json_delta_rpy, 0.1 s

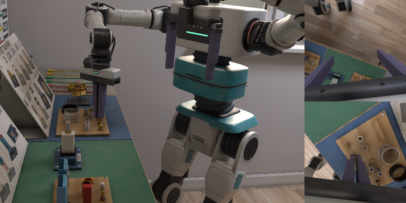R 491 -106 900, 0 0 -100, 34 -94 0, 6. L 440 221 1125, 0 0 -100, 0 100 0, 128. Base. Camera 1123 788 1323, -67 -68 -32, -73 68 8

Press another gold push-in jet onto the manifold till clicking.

{"right": {"position": {"x": -2.2, "y": -9.2, "z": 10.4}, "rotation": {"roll": 0.0, "pitch": 0.0, "yaw": -0.3}, "grip": 0.00}}
